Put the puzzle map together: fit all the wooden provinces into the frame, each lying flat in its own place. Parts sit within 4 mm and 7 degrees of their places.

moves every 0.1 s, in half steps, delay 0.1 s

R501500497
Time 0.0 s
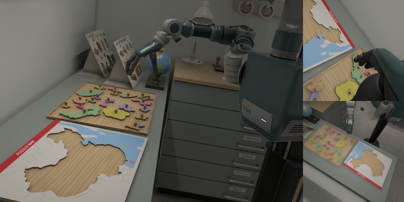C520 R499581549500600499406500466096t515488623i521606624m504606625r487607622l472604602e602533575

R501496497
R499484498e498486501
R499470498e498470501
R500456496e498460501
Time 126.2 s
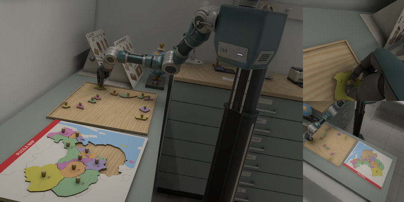C520 R440634661499600500453500588002t515534624i516557625m506544568r491540561l479539555e536581625

R502488499m500500497r499501498l500501498
R501478497
R501464497
R503454495m500501499r500501499l500501499
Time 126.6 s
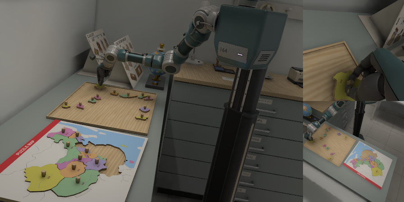C520 R440630661499600500453500588002t515534624i516557625m507544566r490541559l479540553e536580626

R506458486500496500500
R509466470500490500500
R513480441500480500500r500501499e525502507
R518492417500472500500
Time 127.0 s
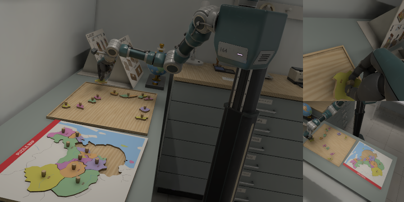C520 R442623655499600500446499584002t515534624i516557625m507545565r490542558l478541552e540580628

R522500397500464500500
R525500385499460498500
R526498381499458498500e535508499
R528500380500458500500e530504503
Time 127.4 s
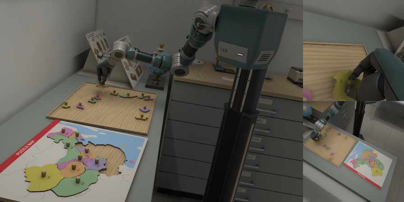C520 R447623631499600500425499566002t515534624i516557625m507545565r490542558l478541552e549583627

R527500378500458500500e523502501
R525500379497458499500e515502500
R523500380497458499500e506502498
R526500381500458500500e499502498
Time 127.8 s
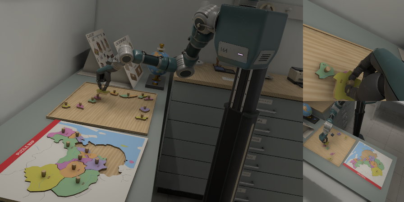C520 R452623605500600500408500539002t515534624i516557625m507545565r490542558l478541552e553584627

R525498379500458500500e493502498
R525500379497458499500e486502494
R525500379497458499500e479504492
R526500381500458500500e474504489
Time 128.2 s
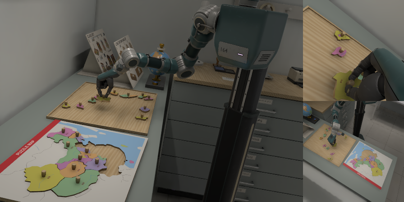C520 R458623579500600500400500509002t515534624i516557625m507545565r490542558l478541552e550585626

R526498381500458500500e466506485
R525498379497460499500e462508478
R525500379497460499500
R526500381500458500500
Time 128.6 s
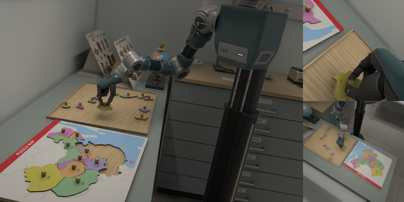C520 R464623553500600500402500478002t515534624i516557625m507545565r490542558l478541552e542587621

R526500381500458500500
R528498380497458499500
R528498380497458499500
R528498380498458501500
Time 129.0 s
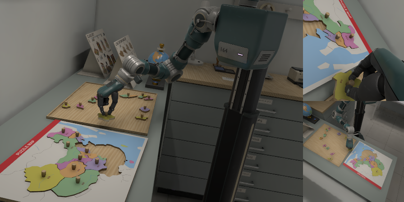C520 R469623527500600500414500449002t515534624i516557625m507545565r490542558l478541552e532590610

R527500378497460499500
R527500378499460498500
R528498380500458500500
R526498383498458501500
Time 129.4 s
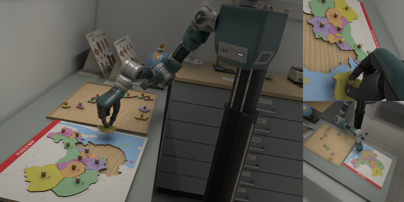C520 R475623501501600501434501425002t515534624i516557625m507545565r490542558l478541552e522592594

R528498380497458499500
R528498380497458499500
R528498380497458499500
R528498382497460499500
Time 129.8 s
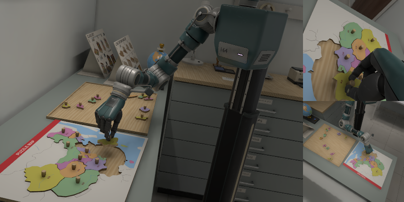C520 R480623475501600500461501408000t516538623i517553624m507545565r490542558l478541552e515591574

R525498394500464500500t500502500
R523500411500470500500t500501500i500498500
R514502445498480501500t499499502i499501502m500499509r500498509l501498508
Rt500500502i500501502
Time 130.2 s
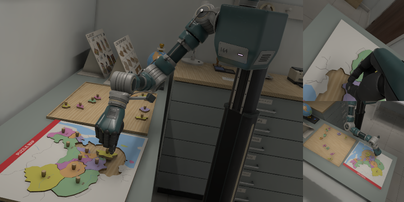C520 R484623456501600501482501402000t515539623i517552625m507544567r490541559l479540554e511587558

Rt499502501i500498501l500499506
R503498501t500501500i500499500
R494492529500516500500t500494500i499508500
R482482571501540502500t500490500i498513500
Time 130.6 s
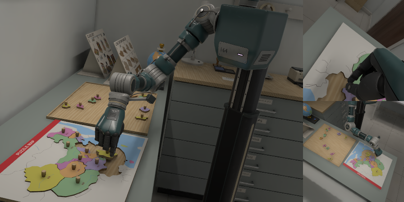C520 R484622458501600500478500402000t515538625i516554626m507544574r490540566l479539560e512588560

R477488595499550503500i499511500
R479504593499548503500
R486510563499534503500
R495506525
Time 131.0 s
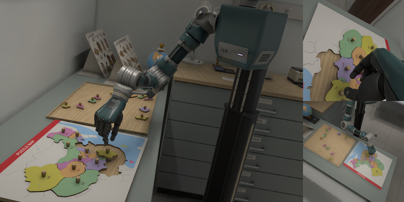C520 R479622477499600498448498415010t515529625i515564626m507544574r490540566l479539560e517592575

hold
R501500497502500499500
hold
hold
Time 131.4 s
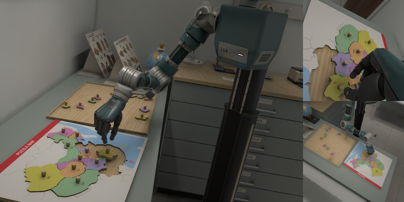C520 R478622477500600499447499415010t515529625i515564626m507544574r490540566l479539560e517592575

R505506503494500502500
R506516506487500504500
R507522510482500508500
R505522511482500508500
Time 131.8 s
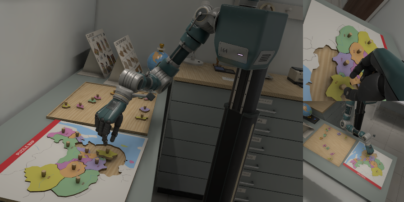C520 R479625478497600491447490416010t515529625i515564626m507544574r490540566l479539560e521594580

R504526505487500506500
R501532497t500502500i500498500
R500528494498500501500t500506500i500494500
R503518495t500506500
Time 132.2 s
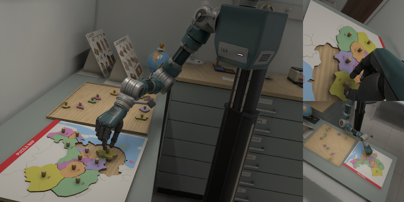C520 R479631478494599485447484417007t515531625i515562626m507544574r490540566l479539560e524595582

Rt500506500i501493500
Rt500506500i501493500
Rt500504498i501495498r500500499
Rt501508497i502491496m500500497r500500497l501500497
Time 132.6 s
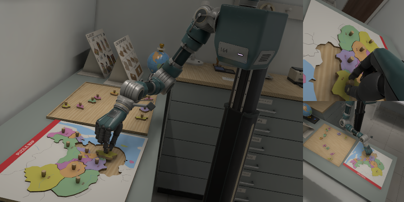C520 R479632477494599484447484417002t515535625i516558627m507544574r490540566l479539560e524595582

Ri501492496
Rt501510497i501490497m500500497r500500497
R502496499m500500497r500500497l500500497
R502488499m500500497r500500497
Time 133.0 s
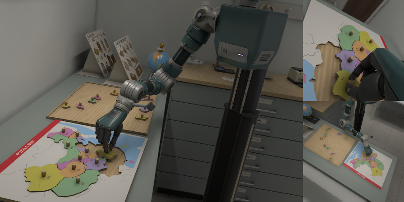C520 R479632477495599485447484417001t515535624i516558626m507544570r490540562l479539556e524595582

R502478499
R503466501m500500497r500501497l500501498
R502460499500498500500
R504462492502492499500
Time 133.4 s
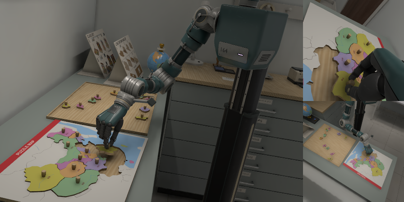C520 R479626477495599485448484416001t515535624i516558626m507544567r490541559l479540553e522595582

R507470481504486501500m500500498r500501499l500501499
R509484470507474502500
R513494460509464501500
R512498452511458501500
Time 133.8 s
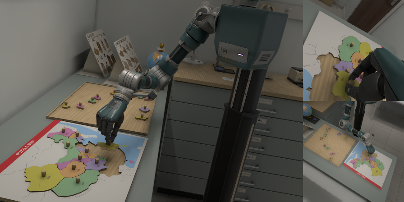C520 R481622472496599489464488407001t515535624i516558626m507544565r490541558l478541553e515591577

R515498447513454500500
R517498447512450498500
R517498448510452497500
R515498453508458498500
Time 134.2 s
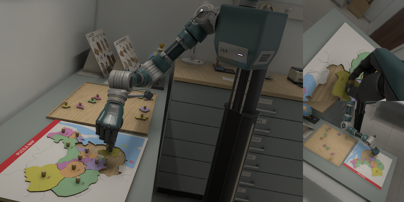C520 R483622461499600497498497400001t515535624i516558626m507544565r490542558l478541553e506584564

R513500462508466498500
R511506474506476498500
R508512485502486499500
R505524496
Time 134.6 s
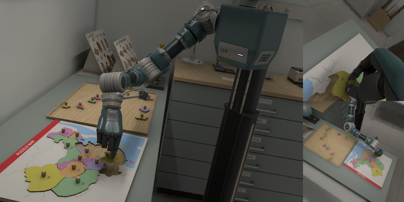C520 R485624455501600501518501402001t515535624i516558626m507544565r490542558l478541553e504580555

R502530499
R503530501
R504520499500500500500
R503510501t502510498r499501499
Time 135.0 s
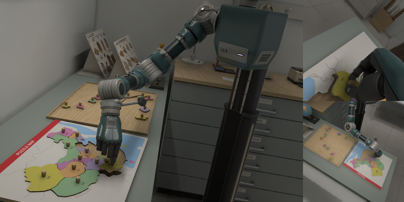C520 R485630455501600501518501402001t515535624i516558626m507544565r490542558l478541553e505581555

R503502501
hold
hold
R502502499501502502500
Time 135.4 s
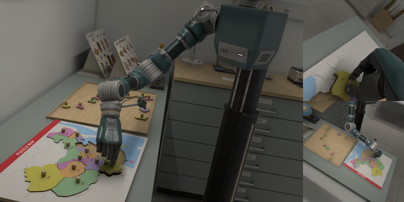C520 R485630455501600501518501402001t515535625i516558626m507544565r490542557l478541552e505581555

R502506499499504503500
R506508498
R504506499
R503504501
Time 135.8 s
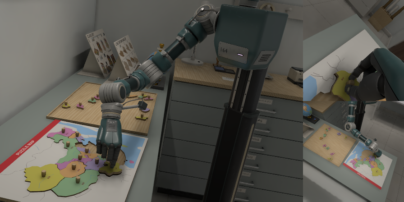C520 R485632455500600500516500401001t515535625i516558626m507544565r490542557l478541552e506582555

R501502502
R500502500
R501502497
R503504497
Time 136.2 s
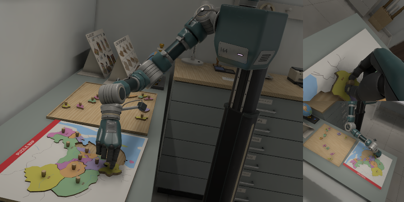C520 R485633455500600500516500401001t515535625i516558626m507544565r490542557l478541552e506582555

R504504499
R504504501
R502504499
R502502499
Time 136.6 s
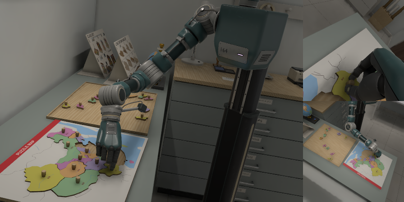C520 R485634455500600500516500401001t515535625i516558626m507544565r490542557l478541552e506583555

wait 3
Rt501507498i501493498
R502498499t500503499i500498499
Rt500499500i500501500
R502496499t500499500i500501500
R504490501t500498500i500502500
